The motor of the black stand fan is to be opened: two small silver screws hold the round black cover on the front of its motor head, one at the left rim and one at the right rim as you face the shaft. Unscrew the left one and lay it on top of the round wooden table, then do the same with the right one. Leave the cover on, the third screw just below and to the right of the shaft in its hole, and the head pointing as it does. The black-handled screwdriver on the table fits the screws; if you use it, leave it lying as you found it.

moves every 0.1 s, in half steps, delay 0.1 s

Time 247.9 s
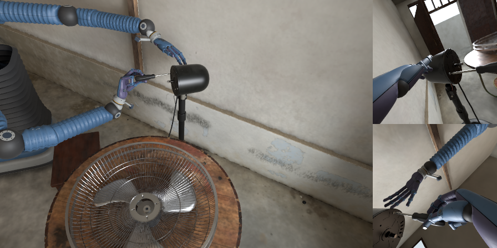C546 R459699509588453493470433568018t515526644i524557642m506561643r491536558e340703408 L487701540518584449417541538007t562380584i526364633m501354637r481365633e343672616

R493486509580502526500e522550549
R493484505580502526500e521548552
R492482508581504527500e519548553
R493482505581504527500e518546553
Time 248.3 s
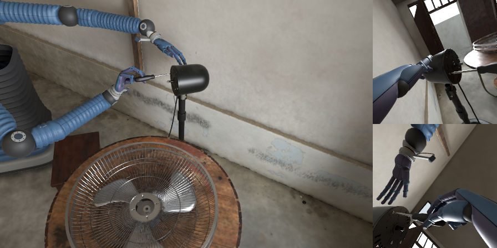C546 R459699509594480473486403522018t515526644i524557642m506561643r491536558e344712416 L487701539518584449417541538007t562380584i526364633m501354637r481365633e343672616

R495484504580502526500e518544553
R498484501580502526500e514540550
R497482499581504527500e514538550
R497480499581504527500e512536549
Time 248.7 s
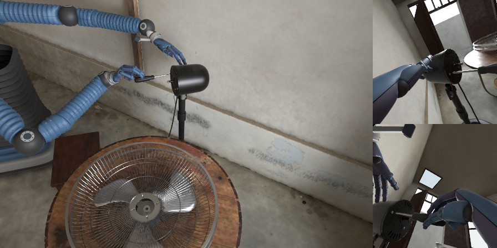C546 R458699509594516470505407465018t515526644i524557642m506561643r491536558e347720426 L487701539518584449417541538007t562380584i526364633m501354637r481365633e343672616

R497484497580502526500e508536546
R500484494580502526500e506536545
R501484491579502528500e506538545
R501484491579502528500e505540548
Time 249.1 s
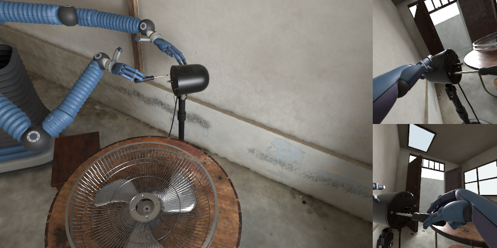C546 R458698509588547488519445419018t515526644i524557642m506561643r491536558e349727434 L487701539518584449417541538007t562380584i526364633m501354637r481365633e343672616

R501490491578502526500e502542551
R501488491578502526500e499544555
R501490491578502526500e497544560
R502494488578502526500e496546564
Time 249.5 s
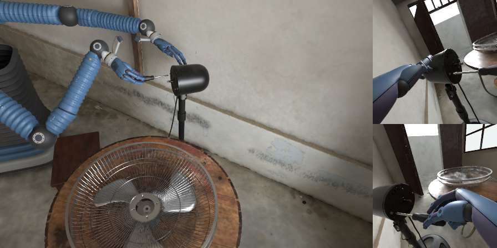C546 R458697509576561520523503403018t515526644i524557642m506561643r491536558e349736445 L487701539518584449417541538007t562380584i526364633m501354637r481365633e343672616

R502498490578502526500e496546569
R502500490576502527500e496546575
R502498490576502527500e497542581
R501500491578502526500e494538585
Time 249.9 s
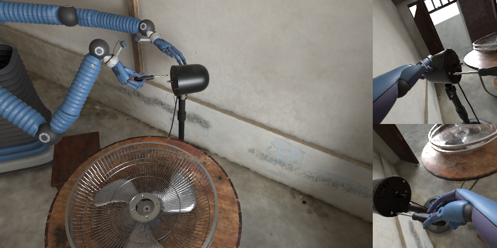C546 R459697508565553554516560421018t515526644i524557642m506561643r491536558e349745459 L487701539518584449417541538007t562380584i526364633m501354637r481365633e343672616

R502504495577502524500e491532573
R502506495577502524500e488526550
R502506495578502526500e486526540
R501506497578502526500e485526537
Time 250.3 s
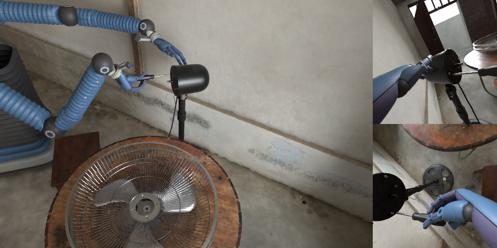C546 R459697508559526577500595468018t515526644i524557642m506561643r491536558e347752474 L487701539518584449417541538007t562380584i526364633m501354637r481365633e343672616

R502506499578500526500
R500506500575500525500e481530558
R500506504567502522500t499515500i499496499e476530536
R499504503558502519500e472530505
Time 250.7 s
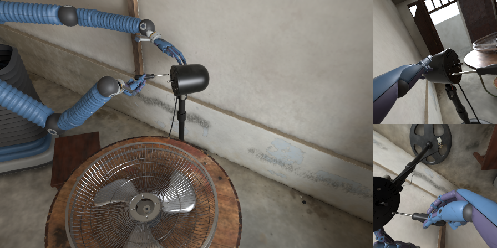C546 R460698508558491581481595524018t515526644i524557642m506561643r491536558e344757485 L487701539518584449417541538007t562380584i526364633m501354637r481365633e343672616

R499502503544500512500e477522503
R500502500529500507500e484516498
R499496503515500505500
hold
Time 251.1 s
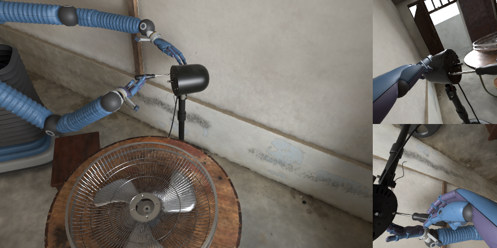C546 R460698508561471574471579554018t514526645i523556642m506561643r491536558e339762487 L487701539518584449417541538007t562380584i526364633m501354637r481365633e343672616

hold
hold
hold
hold
hold
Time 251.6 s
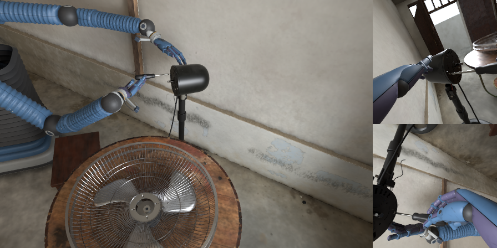C546 R460698508561470573471577556018t514526645i523556642m506561643r491536558e339762487 L487701539518584449417541538007t562380584i526364633m501354637r481365633e343672616

R496494502t501524498i498493497m500485493
R494494500t501526497i498492497
Rt502527497i498491497m499484492
hold
hold
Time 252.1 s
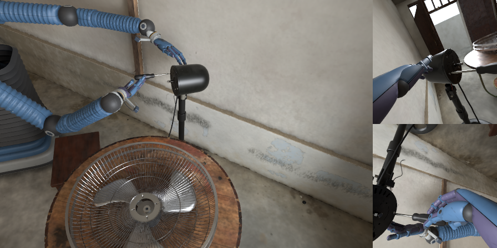C546 R460698507561470573471578556017t514527644i523556642m507561643r491536558e339763487 L487701539518584449417541538007t562380584i526364633m501354637r481365633e343672616

hold
hold
L494482500501500497500
L493468499505500496500
L494450496506500493500
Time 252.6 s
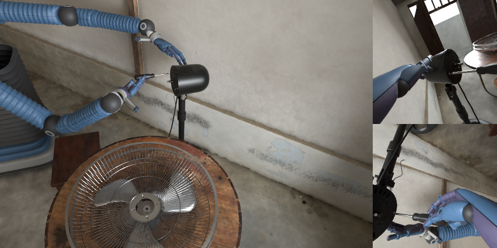C546 R460698508561470573471578556017t514527644i523556642m506561643r491536558e339763487 L487700539519584449417541538007t562380584i526364633m501354637r481365633e343672616

L493440494508500492500
L494442485511500489500
L497450473514500486500
L500468457515500485500
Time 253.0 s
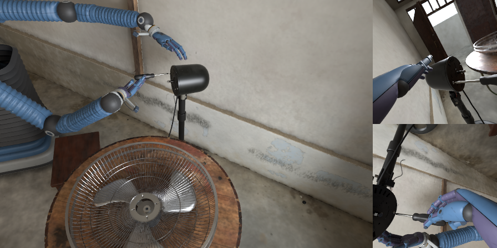C546 R460698507561470573471578556017t514527644i523556642m506561643r491536558e339763487 L488690538524586455419543540007t562380584i526364633m501354637r481365633e343666616

L499484446517500484500
L501494439517500482500
L503498445515500485500
L501504461511500489500
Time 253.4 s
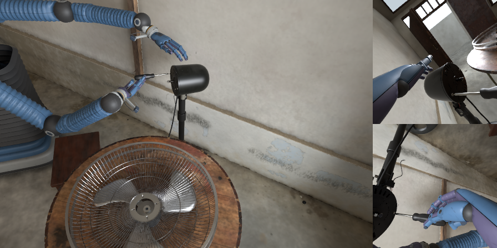C546 R460698507561470573471578556017t514527644i523556642m506561643r491536558e339763487 L490686527533587465425547546007t562380584i526364633m501354637r481365633e342662606

L496508476
L495504493
R497496503 L490498498
L489494505500500500500
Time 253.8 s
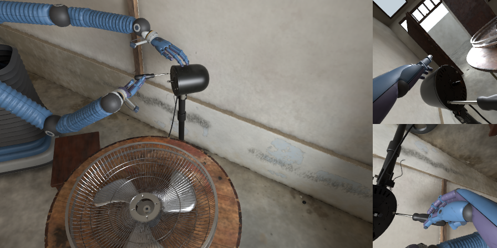C546 R460698508561470573471578556017t514527644i523556642m506561643r491536558e339763487 L492688521537587469427548548007t562380584i526364633m501354637r481365633e341662594

hold
R498494501
L487498501
L488502503
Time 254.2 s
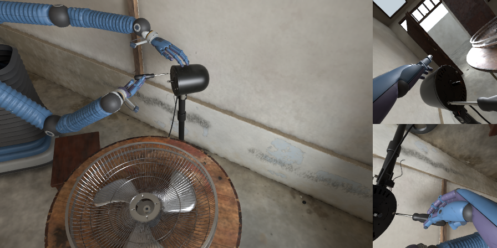C546 R460698508561470573471578556017t514527644i523556642m506561643r491536558e339763487 L492688521537587469427548549007t562380584i526364633m501354637r481365633e341662594

L490506502
L491506504
L488506503
L489506505
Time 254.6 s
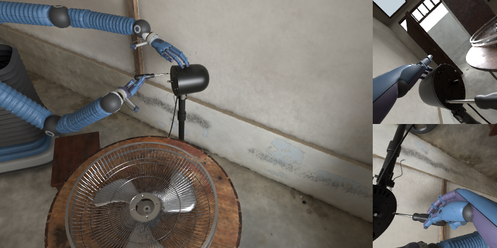C546 R460698508561470573471578556017t514527644i523556642m506561643r491536558e339763487 L492690521537588469427548548007t562380584i526364633m501353637r481365633e341663594

L489508505m500501500
L490510502
L491510504
hold
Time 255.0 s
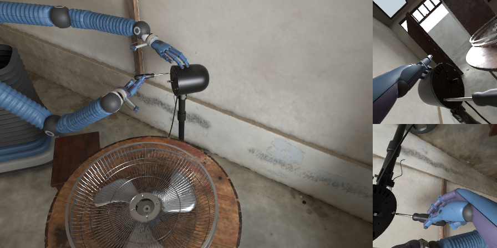C546 R459698508561470573471578556017t514527644i523556642m506561643r491536558e339763487 L492692521538587468428549548009t562380584i527361631m501351635r481365633e342665595

Lm500503502
Lr500501501
hold
Li499504503m499504502
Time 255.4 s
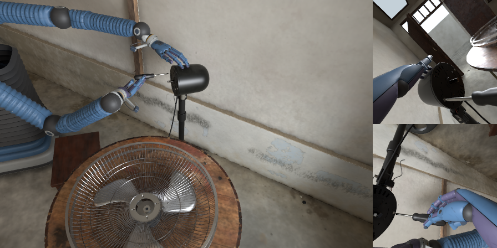C546 R460698508561470573471578556017t514527644i523556642m506561643r491536558e339763487 L492692521539586468428550548010t562380584i527360630m501350635r481364632e342666596

hold
L488504503i499505503
R500496500 L488508503i500505503m500503502
R503498501 L488512503
R504498500 L488518503
R504498500 L488520503r501503502
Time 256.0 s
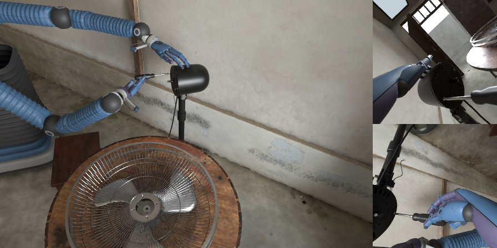C546 R460698508561470573471578556017t514527644i523556642m506561643r491536558e339763487 L492693521539586467428551548011t562380584i527359629m500350634r481362632e342666597

hold
L488514503i499508505r500506503
Lm499507504r500506504
Li500509506r500507504
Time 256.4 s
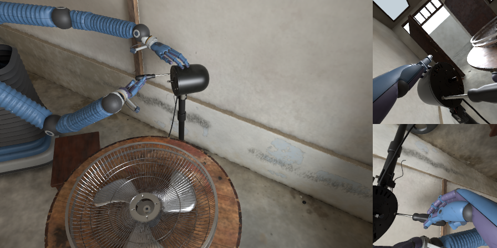C546 R461699508561470573471578556017t514527644i523556642m506561643r491536558e339762487 L492694521541585467429552547013t562380584i527356628m500347633r481360630e342668599

Lm500507505
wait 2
R501494502
R503494503 Lr501508504
R503496503
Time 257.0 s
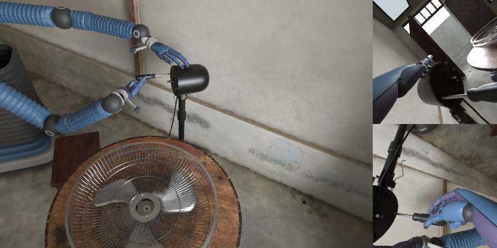C546 R461699508561470573471578556017t514527644i523556642m506561643r491536558e339762487 L492694521541585467429553547013t562380584i527357628m500347633r481360631e342668599

R503496503 Lr501508505
L489514505
R503494503 L488516507e496496465
L488518507i499507505m501506504r500505503e496496469
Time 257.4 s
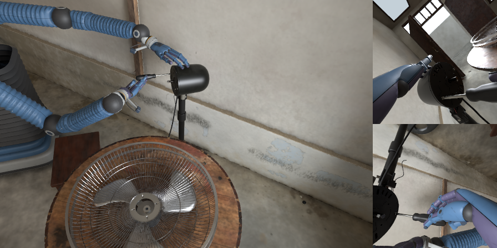C546 R461699508561470573471578556017t514527644i523556642m506561642r491536558e340762487 L492694521541585466429553547014t562380584i527356627m500347633r481360630e342668599

R506496504 L488518507
L488520507r500506504
R506494504 L489518509m500510506
Lm499511507r500509506
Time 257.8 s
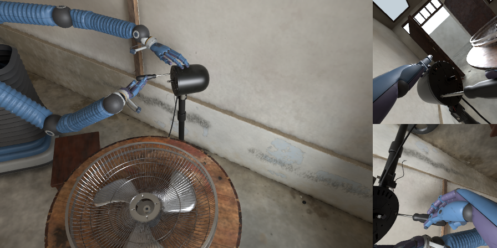C546 R462699507561470574471578556017t513527644i523556642m506561642r491536558e340762486 L491695521541585467429552547017t562380584i527352625m500343630r481356628e342667601

L492516506m499512508r499511507
Lm499512508
Lm499512508r499512507
Lm498512508
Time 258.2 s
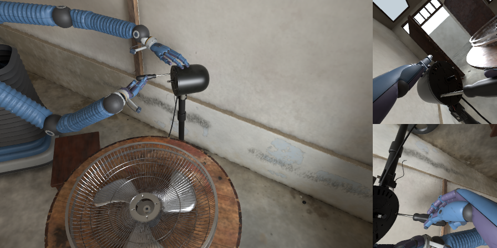C546 R462699507561470574471578556017t513527644i523556642m505561642r491536558e340761486 L491695521541585467429552548018t562380584i528352624m499343630r481356628e342667601

hold
R504494505 Lm498512508
R504494505495500498500 L490516506
R506492504485500495500 L489518509m498513508
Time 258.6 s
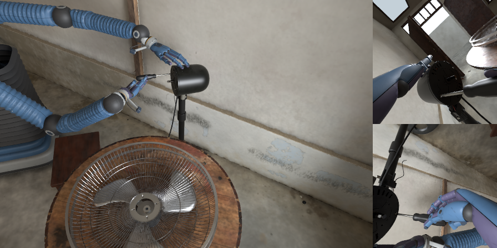C546 R462699507561470574471578556017t513527644i523556642m505561642r491536558e340761486 L491695521541585467430552548017t562380584i527352624m497344630r481356628e342667601

R506492504479500491500 L489520509
R505490502477500490500t505526498
R506488504475500493500 L490522508
R506488504475502493500 L490520508
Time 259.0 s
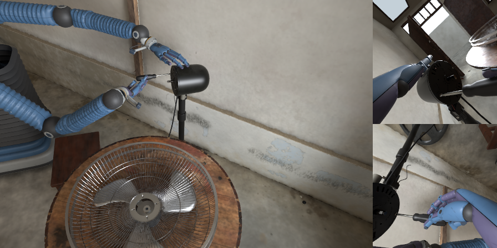C546 R462699507559478578475587543017t513527644i523556642m505561642r491536558e341760481 L491695521541585467430552548018t562380584i527351623m496343629r480355627e342667603

R506492508480502493500
hold
R505496507497500499500
hold
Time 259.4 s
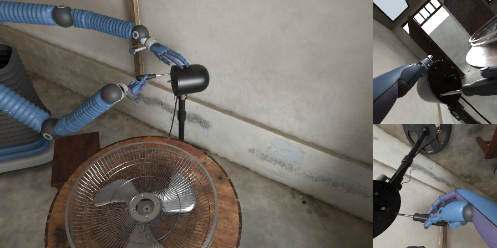C546 R462698507558485580478592533017t514527645i523556642m505561642r491536558e342758476 L490696522541585467429552548019t562380584i527350623m496343629r480355627e342667603

hold
hold
R506492504488500496500
R506490504475500491500
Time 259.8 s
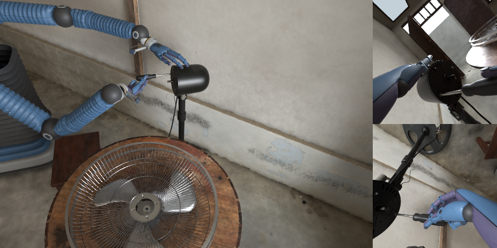C546 R462698507558486580478592533017t513527645i523556642m505561642r491536558e342758476 L491696522541585467430552548019t562380584i527350623m496343629r480355627e342667603

R506490504469500489500
R505490507470500491500
R505490507470500491500
R505490507470500491500
